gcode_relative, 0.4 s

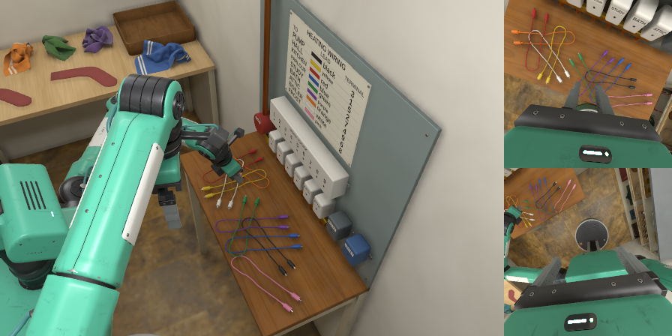R 348 6 1533, 0 0 -100, 0 -100 0, 110. L 501 425 1077, 33 16 -93, 45 -89 0, 30. Base. Camera 417 -467 2110, 10 66 -74, 99 -16 -1

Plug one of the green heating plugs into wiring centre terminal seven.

T2 G91 G1 X4.4 Y18.8 Z-44.2 A2.6 B-4.2 C15.0 S30.2
